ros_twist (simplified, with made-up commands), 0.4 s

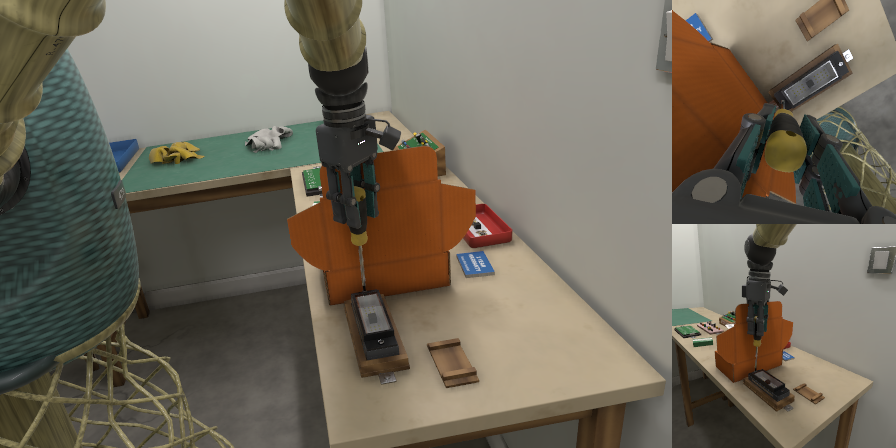R 563 -43 213, 1 5 -100, -79 -61 -4, 31. Camera 456 -809 549, 9 90 -42, 98 -15 -12

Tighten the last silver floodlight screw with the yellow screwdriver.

twist: {linear: {x: -0.005, y: 0.002, z: 0.000}, angular: {x: 0.01, y: 0.07, z: -1.31}}
gripper: {position: 0.022}
